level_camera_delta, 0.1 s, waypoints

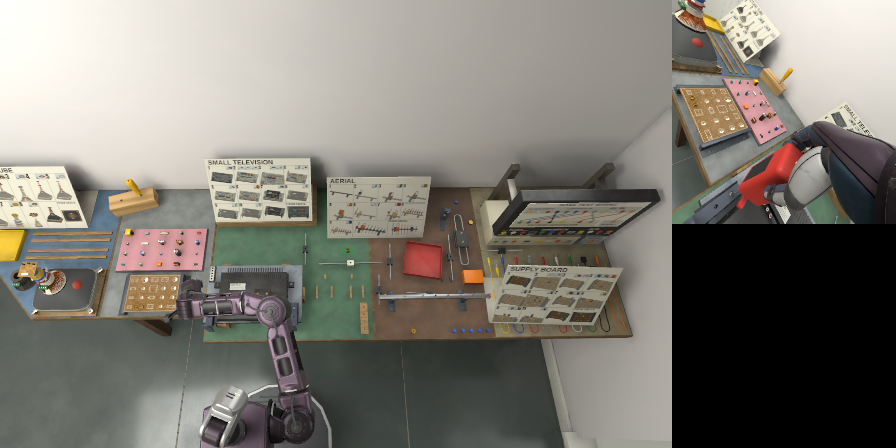R -472 1425 410, 1 100 0, -40 1 92, 36, tips 13 15 105, 18 63 105, 5 63 105, -10 63 102, -24 59 92. Base. Camera 2472, 1 90 43, 100 -1 0

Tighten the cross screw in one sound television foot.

R500503500501500501486t502535487i498480495m500489497r501494499l500500500 B500500500
